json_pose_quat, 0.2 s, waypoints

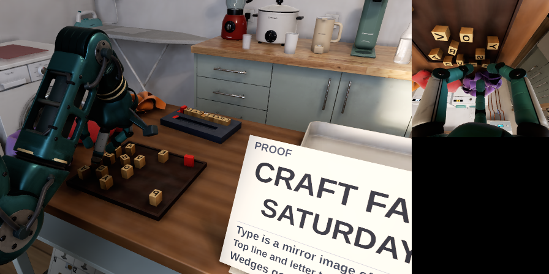R 385 90 82, -4 42 -91, -90 37 21, 31, tips 0 -24 152, 21 12 153, -21 12 152. Base. Camera 1 -355 406, 79 39 -47, 45 -89 2
{"arm": {"position": [0.385, 0.090, 0.082], "rotation": [0.100, -0.527, 0.821, 0.193], "gripper": 0.031, "thumb": [0.000, -0.024, 0.152], "index": [0.021, 0.012, 0.153], "middle": [-0.021, 0.012, 0.152]}, "base": [0.000, 0.000, 0.000]}

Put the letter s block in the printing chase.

{"arm": {"position": [0.385, 0.091, 0.080], "rotation": [0.099, -0.528, 0.821, 0.194], "thumb": [0.000, -0.023, 0.151], "middle": [-0.020, 0.012, 0.153]}}
